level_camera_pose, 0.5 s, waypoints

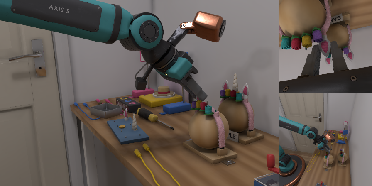R 136 209 845, 61 75 25, -38 0 93, 21. Base. Camera 352, -1 23 97, 100 6 0
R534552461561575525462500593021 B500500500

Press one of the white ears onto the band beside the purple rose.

R534551461561575525462500593000
